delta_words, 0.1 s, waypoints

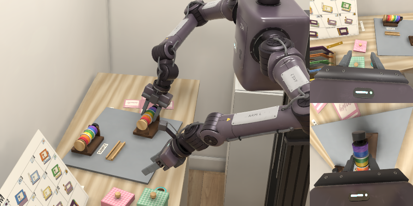R -15 1094 1770, -34 94 -3, 88 31 -37, 40. L -6 980 1291, -65 71 27, 39 0 92, 58. Base. Camera 1171, 0 50 86, 100 -1 0

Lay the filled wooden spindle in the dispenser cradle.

R left 1 down 7 away 1 tipnear 1 tipleft 1 close 4 L right 0 B500500500
